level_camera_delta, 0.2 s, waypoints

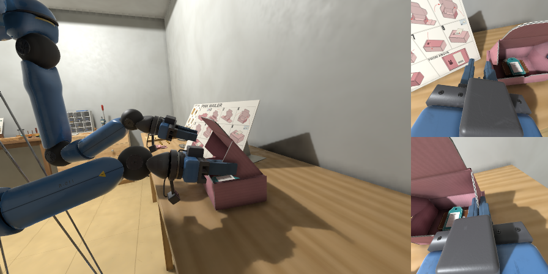R 52 162 438, 95 21 25, 26 -1 -97, 6. L -52 112 672, 93 34 12, 4 22 -97, 25. Base. Camera 264, -1 18 98, 100 7 0

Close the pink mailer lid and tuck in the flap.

R500502501500501502494 L509486508512511511500 B500500500
